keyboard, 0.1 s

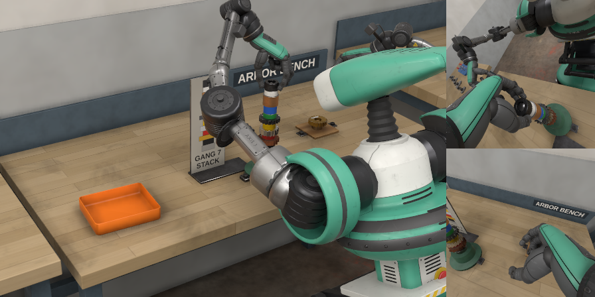R 342 735 1779, -41 87 -27, -55 0 84, 32, tips 15 15 124, 15 79 125, 6 44 74, -10 40 66, -22 39 60. L 143 685 1660, 0 100 1, -100 0 10, 33, tips 15 -21 125, 24 -68 126, 6 -69 126, -10 -41 66, -21 -40 59. Base. Camera 957, 1 47 88, 100 -2 0

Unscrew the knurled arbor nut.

L> x17 thumb 0 -5 -2 index 0 3 -1 middle -1 2 -1 little 0 0 -1
